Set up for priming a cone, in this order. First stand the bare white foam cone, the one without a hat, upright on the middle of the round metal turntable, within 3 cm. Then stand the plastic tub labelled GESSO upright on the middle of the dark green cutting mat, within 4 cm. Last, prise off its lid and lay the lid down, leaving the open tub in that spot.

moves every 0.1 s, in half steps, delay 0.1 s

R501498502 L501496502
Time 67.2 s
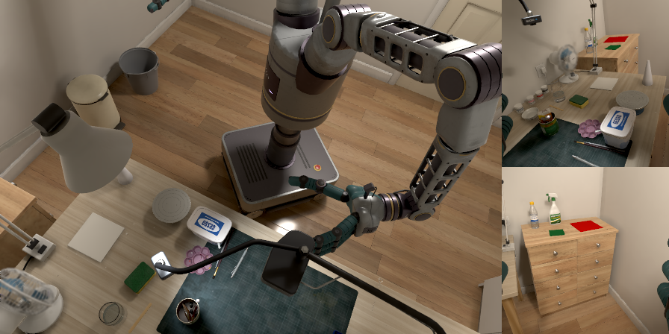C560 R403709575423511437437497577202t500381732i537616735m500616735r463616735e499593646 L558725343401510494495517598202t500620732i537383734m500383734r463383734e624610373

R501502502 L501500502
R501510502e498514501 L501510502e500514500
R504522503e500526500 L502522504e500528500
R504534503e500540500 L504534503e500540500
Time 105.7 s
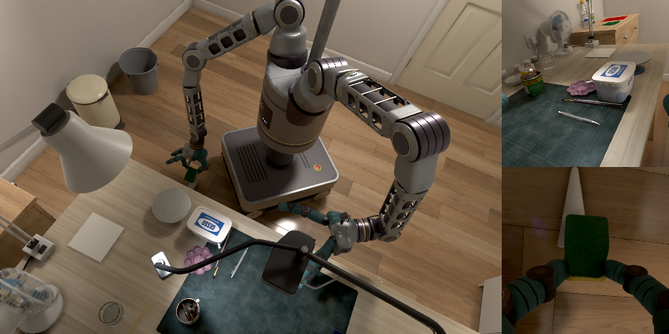C560 R448968512486598487406491533041t500464733i537659711m500534735r463659711e459777558 L559777343401510494495517598202t500619732i537336706m500383734r463336706e624662373

R534496466504508498500
R527510474
R516520487502502499500
R507524501
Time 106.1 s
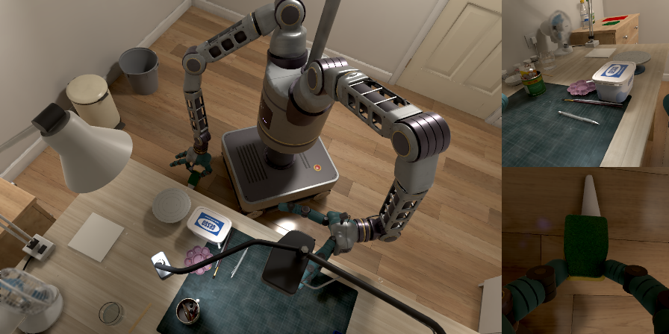C560 R454969507487599490408491537041t500464733i537659711m500534735r463659711e461779551 L558777343401510494495517598202t500619732i537336706m500383734r463336706e623662373

R506520512
R507510530500498500500
R503502541498496501500
R498498548498494501500
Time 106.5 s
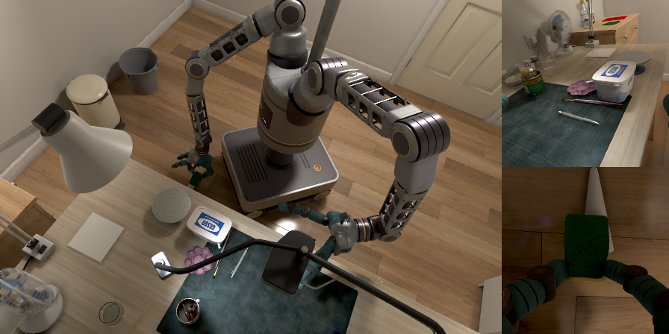C560 R455973510487599491407491536041t500464733i537659711m500534735r463659711e462781555 L559777343401510494495517598202t500619732i537336706m500383734r463336706e624662373

R495498550500494500500
R490496550499492498500
R489496548499492498500
R486498550500492500500
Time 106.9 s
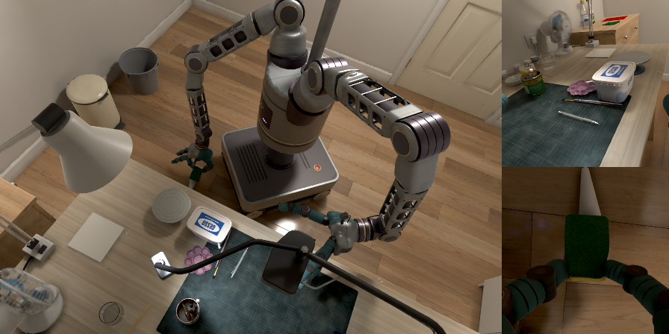C560 R454973520487599489405491531041t500464733i537659711m500534735r463659711e460780563 L559777343401510494495517598202t500619732i537336706m500383734r463336706e624662373

R486498548500492500500
R486498548500492500500
R484496547500494500500
R484498547500492500500
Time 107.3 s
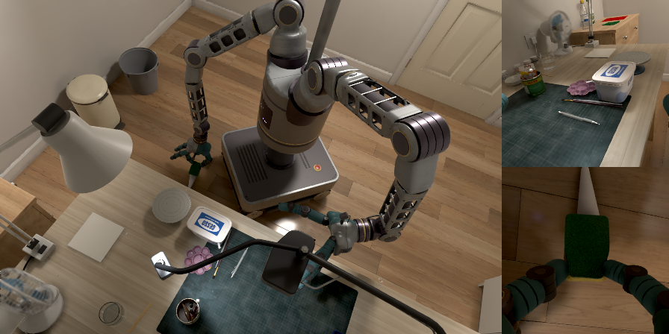C560 R451973531488599488404491525041t500464733i537659711m500534735r463659711e460780571 L558777343401510494495517598202t500619732i537336706m500383734r463336706e624662373

R482498548500492500500
R484498547500492500500
R481496546500492500500
R485496540500492500500
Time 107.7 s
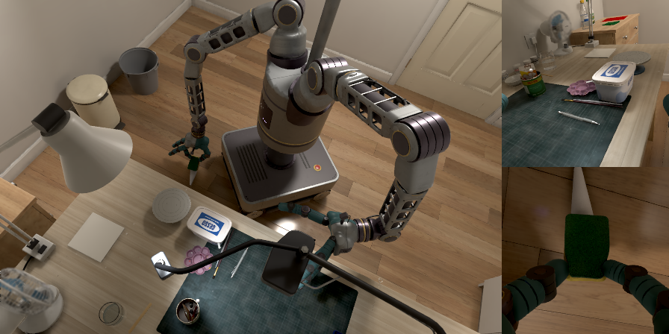C560 R447973540489599487402491519041t500464733i537659711m500534735r463659711e459779577 L558777343401510494495517598202t500619732i537336706m500383734r463336706e624662373

R485498532
R493498517500498500500
hold
hold
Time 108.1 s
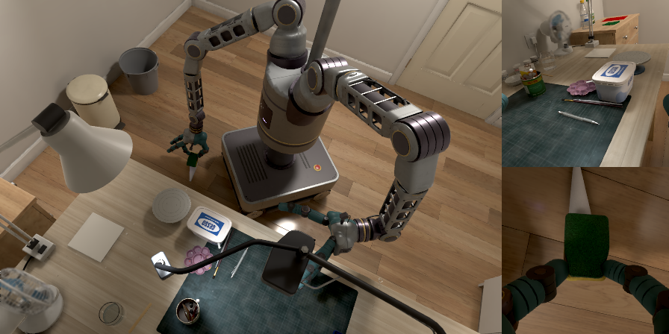C560 R444973546490599487402492516041t500464733i537659711m500534735r463659711e460778580 L558777343401510494495517598202t500619732i537336706m500383734r463336706e624662373

hold
hold
hold
hold
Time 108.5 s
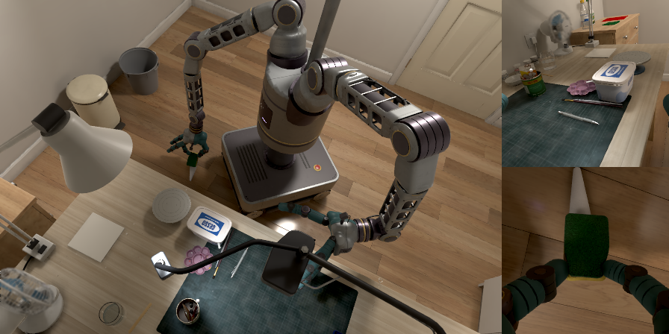C560 R444973546489599487402491516041t500464733i537659711m500534735r463659711e459778580 L558777343401510494495517598202t500619732i537336706m500383734r463336706e624662373

hold
hold
hold
hold
